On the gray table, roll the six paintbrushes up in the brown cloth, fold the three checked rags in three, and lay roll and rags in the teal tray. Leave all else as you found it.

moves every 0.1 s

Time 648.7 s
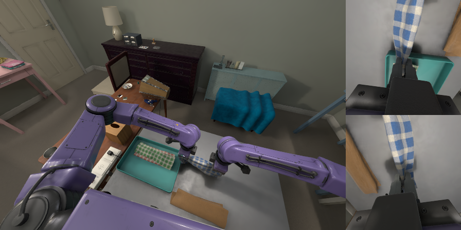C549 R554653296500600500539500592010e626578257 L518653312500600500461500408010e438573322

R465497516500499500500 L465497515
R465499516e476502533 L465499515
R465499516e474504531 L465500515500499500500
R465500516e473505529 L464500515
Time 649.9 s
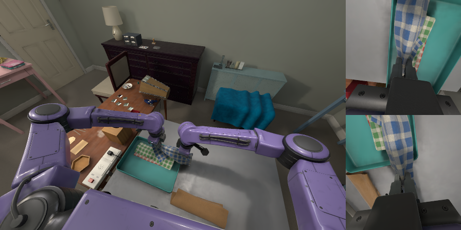C549 R516652314500600499536501593010e595580286 L479652328500600499464499407010e403572309

R465500516500499500500e466502514 L465500515
R465500516e466503512 L465500515
R465500516e466504510 L465500515500499500500
R465501516501499501500e464505509 L464502515
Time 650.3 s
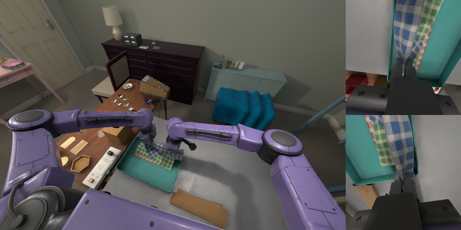C549 R504652319500600499536501593010e582581290 L467652333500600499464500407010e394572303

R466505515e464508507 L466506515
R469511513 L469512513500499501500
R479518509 L479518509
R489522506 L488521505
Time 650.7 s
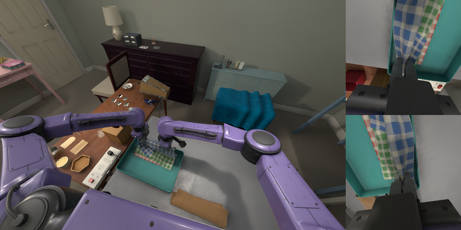C549 R494656324500600499535501594010e571584292 L457657338500600499465499406010e389574297

R497521502 L496520501
R500516500 L500516500
R501509500
hold
